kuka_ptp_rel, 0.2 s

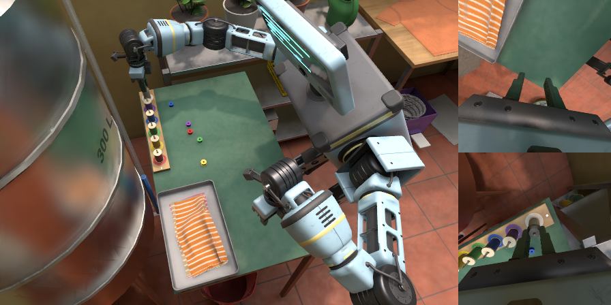R joints 127 40 -83 52 -94 98 -154, 659 -415 79, 0 -1 -100, -25 -97 1, 20. L joints 140 63 -79 129 112 -105 0, 380 272 164, 0 0 -100, -93 -36 0, 40. Torso joints 293. Base. Camera 588 579 983, -15 -54 -82, -96 27 0

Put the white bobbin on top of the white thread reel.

R: PTP_REL {A1 -0.02, A2 -0.02, A3 0.00, A4 -0.06, A5 0.00, A6 -0.02, A7 -0.04}
R: GRIP(33.5)
